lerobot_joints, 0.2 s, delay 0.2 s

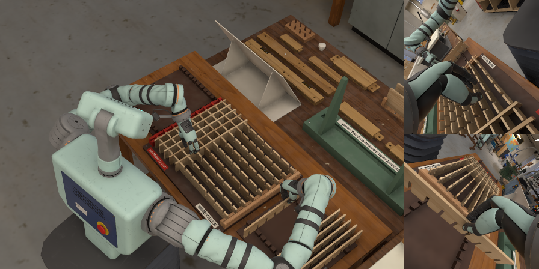R joints 28 78 -12 97 142 -98 -30, 433 -370 115, -1 -1 -100, 20 98 -1, 1, tips 13 31 105, 17 45 106, 3 46 105. L joints 64 33 -39 118 119 -103 16, 354 -6 153, 0 0 -100, 20 98 0, 20, tips 13 -23 104, 17 -56 105, 4 -55 106. Torso joints 250. Base. Camera -418 -753 1585, 46 41 -78, 66 -75 0
{"right_j1.pos": 28.0, "right_j2.pos": 77.6, "right_j3.pos": -11.5, "right_j4.pos": 96.9, "right_j5.pos": 141.9, "right_j6.pos": -98.0, "right_j7.pos": -30.1, "right_grip.pos": 2, "right_thumb_x.pos": 12.5, "right_thumb_y.pos": 31.4, "right_thumb_z.pos": 104.6, "right_index_x.pos": 17.5, "right_index_y.pos": 45.0, "right_index_z.pos": 105.6, "right_middle_x.pos": 2.9, "right_middle_y.pos": 45.9, "right_middle_z.pos": 105.0, "left_j1.pos": 63.9, "left_j2.pos": 33.2, "left_j3.pos": -39.0, "left_j4.pos": 117.8, "left_j5.pos": 118.8, "left_j6.pos": -102.7, "left_j7.pos": 16.2, "left_grip.pos": 24, "left_thumb_x.pos": 12.7, "left_thumb_y.pos": -23.2, "left_thumb_z.pos": 104.1, "left_index_x.pos": 17.4, "left_index_y.pos": -55.6, "left_index_z.pos": 105.4, "left_middle_x.pos": 3.6, "left_middle_y.pos": -55.2, "left_middle_z.pos": 105.7, "t1.pos": 249.7, "forward.pos": 0.0, "left.pos": 0.0, "turn_left.pos": 0.0}

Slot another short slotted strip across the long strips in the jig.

{"right_j1.pos": 39.6, "right_j2.pos": 69.7, "right_j3.pos": -20.8, "right_j4.pos": 103.7, "right_j5.pos": 132.3, "right_j6.pos": -93.6, "right_j7.pos": -16.8, "right_grip.pos": 0, "right_thumb_x.pos": 13.8, "right_thumb_y.pos": 43.9, "right_thumb_z.pos": 99.8, "right_index_x.pos": 16.8, "right_index_y.pos": 36.2, "right_index_z.pos": 101.9, "right_middle_x.pos": 3.3, "right_middle_y.pos": 42.1, "right_middle_z.pos": 103.4, "left_j1.pos": 63.9, "left_j2.pos": 33.2, "left_j3.pos": -39.0, "left_j4.pos": 117.9, "left_j5.pos": 118.8, "left_j6.pos": -102.7, "left_j7.pos": 16.3, "left_grip.pos": 24, "left_thumb_x.pos": 12.6, "left_thumb_y.pos": -23.1, "left_thumb_z.pos": 104.1, "left_index_x.pos": 17.4, "left_index_y.pos": -55.5, "left_index_z.pos": 105.4, "left_middle_x.pos": 3.6, "left_middle_y.pos": -55.3, "left_middle_z.pos": 105.7, "t1.pos": 249.4, "forward.pos": 0.1, "left.pos": 0.0, "turn_left.pos": 0.0}
